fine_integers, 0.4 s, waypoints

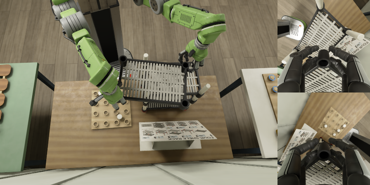R 657 -100 508, -1 2 -100, -94 -35 0, 25, tips 18 -21 147, 18 21 147, -18 23 147, -18 -23 147. L 606 287 506, 4 -10 -99, 95 32 1, 25, tips 18 21 147, 18 -21 146, -18 -23 147, -18 23 147. Base. Camera 909 -94 1266, -31 13 -94, 35 94 2
65654,-10044,50839,-25718,17842,262,2535,1850,-2082,14663,1842,2053,14679,-1842,2317,14696,-1842,-2288,14682,60590,28725,50610,17790,24727,-926,2514,1842,2059,14663,1842,-2055,14647,-1842,-2290,14680,-1842,2315,14693,0,0,0

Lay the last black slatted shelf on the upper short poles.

65591,-9980,50925,-25707,17833,273,2556,1849,-2102,14698,1842,2085,14688,-1842,-1484,12798,-1842,1400,12846,60534,28719,50692,17774,24702,-962,2531,1842,2074,14667,1842,-2082,14656,-1842,1405,12787,-1842,-1438,12846,-428,86,422
